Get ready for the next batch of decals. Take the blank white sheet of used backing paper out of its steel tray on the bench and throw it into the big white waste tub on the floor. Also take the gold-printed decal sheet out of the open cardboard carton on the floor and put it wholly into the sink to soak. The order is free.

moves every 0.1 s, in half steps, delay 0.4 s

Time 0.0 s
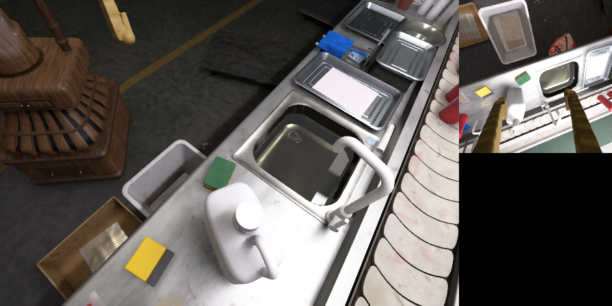C559 R481558350547586478569481570140

hold
R496504498500502500500
R492514497503506500500
R485532493506512500500
R475552488507518499500
R462572483510524499500
R454588480513530499500
R452596479513532499500
R451598477513534499500
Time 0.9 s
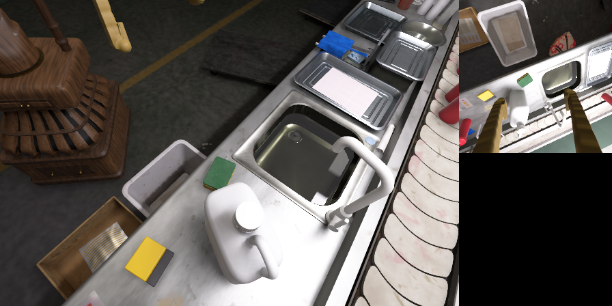C559 R478563349545586477573479565140

R448598477513534499500
R450598479513534499500
R450598479513536499500
R450598479513536499500
R450598479513534499500
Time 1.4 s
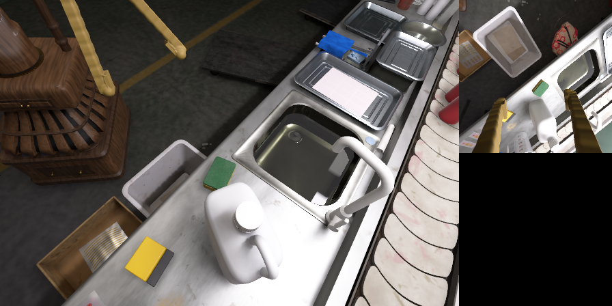C559 R466588343540588476587471539140

R448600477513534499500
R450598476511536497500
R451596477511536497500
R450598479511534497500
R450600479511534497500
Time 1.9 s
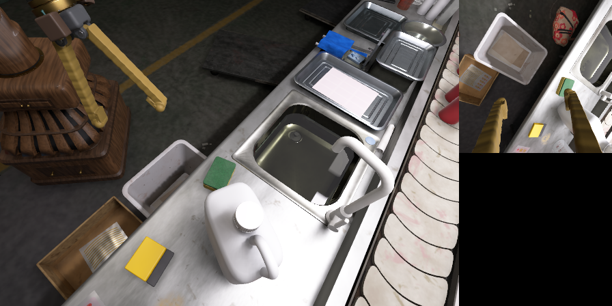C559 R452615337535590475594465505140

R448598477511536497500
R448598477511536497500
R451596477511536497500
R450596479511536497500
R451596477510536496500
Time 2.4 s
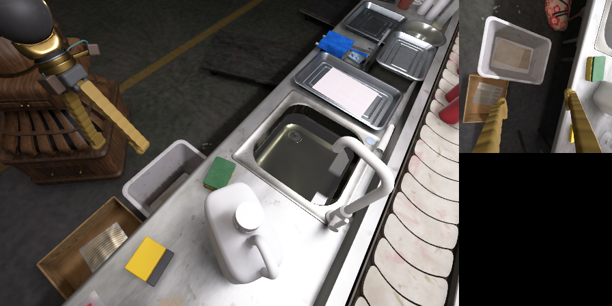C559 R439642331530592475588464470140

R450596476510536496500
R450596476510536496500
R448594477510536496500
R448594477510534496500
R447594476511534495500
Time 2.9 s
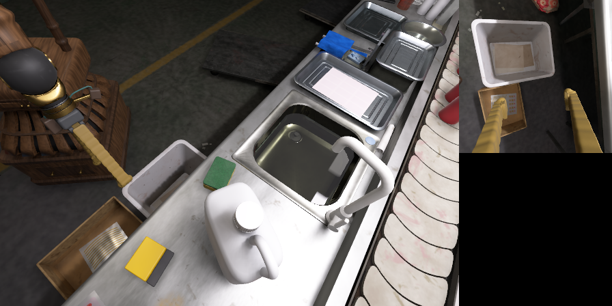C559 R426669325525594476571466439140

R450594476510536493500
R451592477510538493500
R454588478509536495500
R454588478507536493500
R455588479507536493500
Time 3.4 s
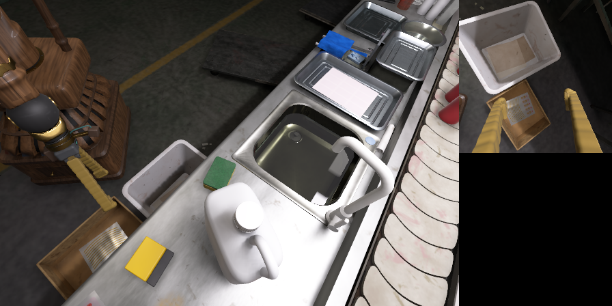C559 R413695319521595478546471416140

R455586479507536493500
R457584480507536493500
R457584480506536492500
R457584480506536492500
R458582482506536492500
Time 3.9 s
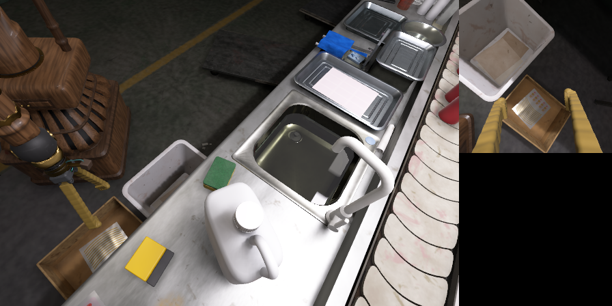C559 R400719313520596480512477403140

R458582482507536493500
R461582482506536494500
R461584482504536493500
R462586483504536493500
R461592482506536492500
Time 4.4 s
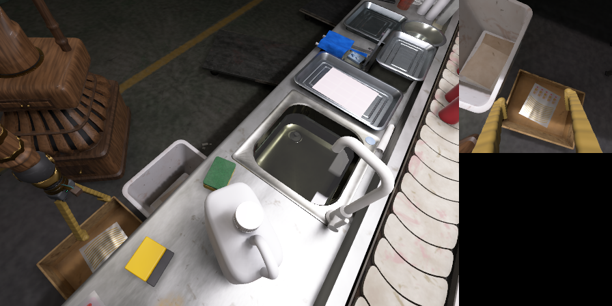C559 R389742308521596480477484404140

R462596481506534492500
R465602481506532494500
R467604482504528496500
R467604482502524496500
R468604484502520496500
